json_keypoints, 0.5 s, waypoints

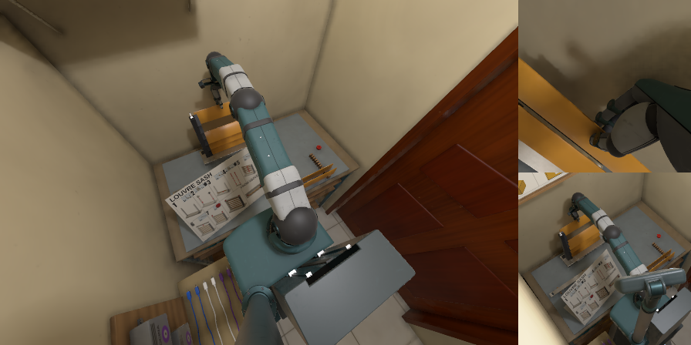R 773 -59 1091, -30 -1 -95, 95 -4 -30, 1, tips 15 37 124, 24 52 126, 6 53 125. Base. Camera -1 140 1695, 45 -25 -86, -49 -87 0
{"arm": {"points": [809.6, -57.1, 1205.8, 763.2, -58.4, 1094.7, 783.3, -59.2, 1088.3], "thumb": [14.9, 36.6, 124.2], "index": [23.9, 52.4, 125.8], "middle": [6.2, 53.0, 124.8]}, "base": [0.0, 0.0, 0.000]}

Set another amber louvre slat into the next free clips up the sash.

{"arm": {"points": [799.6, -57.2, 1181.9, 749.9, -57.0, 1072.3, 768.7, -58.0, 1065.6], "thumb": [15.5, 43.8, 122.0], "index": [23.0, 48.7, 124.5], "middle": [5.9, 49.9, 123.1]}, "base": [-0.1, 0.0, 0.000]}
